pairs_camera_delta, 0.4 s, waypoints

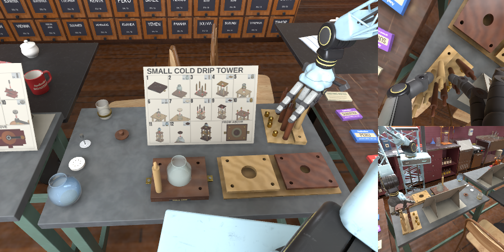R 446 -79 957, -1 70 71, -84 38 -39, 33, tips 0 -29 176, 30 122 159, 0 27 178, -30 122 159. Camera 765, 1 -70 -71

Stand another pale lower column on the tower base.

position x=+0 y=+0 z=-1 rotation rx=+0.1 ry=+0.0 rz=+0.0 grip=-9 thumb thumb_x=+0 thumb_y=+5 thumb_z=+0 index index_x=+0 index_y=+2 index_z=-2 middle middle_x=+0 middle_y=-4 middle_z=+0 ring ring_x=+0 ring_y=+2 ring_z=-2
